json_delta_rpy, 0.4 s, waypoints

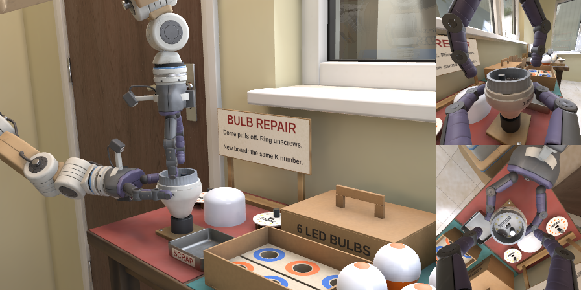R 438 -128 139, 1 -2 -100, 61 79 -1, 92, tips 0 -55 146, 0 54 147. L 437 -124 93, 53 -85 0, -85 -53 0, 76, tips 0 48 146, 0 -44 146. Base. Camera -3 -913 361, 55 81 -21, 82 -57 -4

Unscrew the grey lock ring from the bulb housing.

{"right": {"position": {"x": -0.6, "y": -1.0, "z": -17.5}, "rotation": {"roll": 0.2, "pitch": -0.9, "yaw": -25.2}, "thumb": {"thumb_x": 0.0, "thumb_y": -0.5, "thumb_z": 0.0}, "index": {"index_x": 0.0, "index_y": 0.8, "index_z": 0.1}}, "left": {"position": {"x": 0.0, "y": -0.3, "z": 0.2}, "grip": 0.48, "thumb": {"thumb_x": 0.0, "thumb_y": -52.0, "thumb_z": -18.0}, "index": {"index_x": 0.0, "index_y": 69.0, "index_z": -38.1}}, "base": {"forward": 0.0, "left": 0.1, "turn_left": 0.0}}
